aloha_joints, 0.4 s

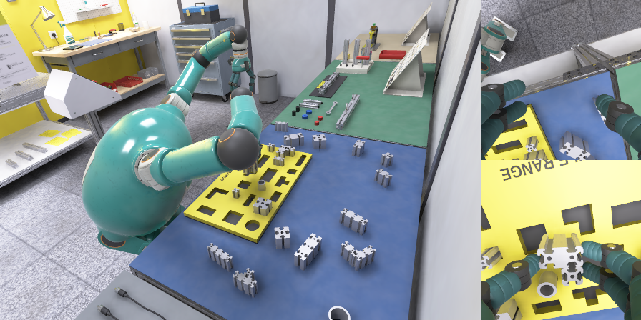R joints 148 72 -83 129 -61 88 -137, 379 -120 95, 0 0 -100, 72 69 0, 35, tips 0 -26 145, 12 26 146, -12 26 146. L joints 156 93 -83 110 -57 111 88, 422 286 210, -1 0 -100, 84 54 -1, 67, tips 0 43 145, 12 -41 147, -12 -41 147. Torso joints 256. Base. Camera 317 -961 655, 3 84 -55, 99 -11 -11
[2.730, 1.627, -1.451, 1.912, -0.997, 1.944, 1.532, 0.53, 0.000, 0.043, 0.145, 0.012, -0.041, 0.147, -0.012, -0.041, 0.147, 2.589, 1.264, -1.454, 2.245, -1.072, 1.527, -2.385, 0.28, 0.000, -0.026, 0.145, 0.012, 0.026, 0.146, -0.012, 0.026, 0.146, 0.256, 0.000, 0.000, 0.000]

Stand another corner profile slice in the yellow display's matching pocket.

[2.728, 1.629, -1.451, 1.914, -0.997, 1.941, 1.532, 0.53, 0.000, 0.043, 0.145, 0.012, -0.042, 0.147, -0.012, -0.042, 0.147, 2.527, 1.147, -1.453, 2.231, -1.142, 1.465, -2.475, 0.16, 0.000, -0.012, 0.141, 0.012, 0.015, 0.143, -0.012, 0.014, 0.143, 0.257, 0.000, 0.000, 0.000]
